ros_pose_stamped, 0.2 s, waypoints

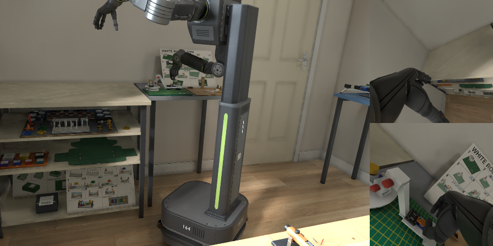R 464 -302 875, 1 -3 -100, 75 -66 3, 6, tips 15 26 91, 15 53 92, 5 36 62, -8 34 56, -18 33 50. L 380 402 1195, 0 0 -100, -100 0 0, 81, tips 13 10 103, 18 -89 104, 3 -90 105, -11 -90 102, -24 -88 86. Base. Camera -635 1472 1205, 46 -84 -29, -86 -50 6
right_pose: {position: {x: 0.4637, y: -0.3019, z: 0.8748}, orientation: {x: 0.911, y: 0.413, z: -0.002, w: 0.015}}
right_gripper: {position: 0.0058}
right_thumb: {thumb_x: 0.0147, thumb_y: 0.0262, thumb_z: 0.0909}
right_index: {index_x: 0.0147, index_y: 0.0529, index_z: 0.0916}
right_middle: {middle_x: 0.0055, middle_y: 0.0365, middle_z: 0.0621}
right_ring: {ring_x: -0.0081, ring_y: 0.0339, ring_z: 0.0557}
right_little: {little_x: -0.0180, little_y: 0.0328, little_z: 0.0502}
left_pose: {position: {x: 0.3798, y: 0.4025, z: 1.1950}, orientation: {x: 0.707, y: -0.708, z: 0.000, w: 0.001}}
left_gripper: {position: 0.0806}
left_thumb: {thumb_x: 0.0126, thumb_y: 0.0104, thumb_z: 0.1033}
left_index: {index_x: 0.0177, index_y: -0.0891, index_z: 0.1042}
left_middle: {middle_x: 0.0033, middle_y: -0.0896, middle_z: 0.1052}
left_ring: {ring_x: -0.0105, ring_y: -0.0901, ring_z: 0.1021}
left_little: {little_x: -0.0236, little_y: -0.0879, little_z: 0.0857}
base: {forward: 0.0000, left: 0.0000, turn_left: 0.000}

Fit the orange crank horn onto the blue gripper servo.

right_pose: {position: {x: 0.4636, y: -0.3020, z: 0.8747}, orientation: {x: 0.911, y: 0.413, z: -0.002, w: 0.015}}
right_gripper: {position: 0.0185}
right_thumb: {thumb_x: 0.0147, thumb_y: 0.0142, thumb_z: 0.1019}
right_index: {index_x: 0.0127, index_y: 0.0679, index_z: 0.1036}
right_middle: {middle_x: 0.0054, middle_y: 0.0366, middle_z: 0.0621}
right_little: {little_x: -0.0176, little_y: 0.0325, little_z: 0.0498}
left_pose: {position: {x: 0.3798, y: 0.4026, z: 1.1950}, orientation: {x: 0.707, y: -0.708, z: 0.000, w: 0.002}}
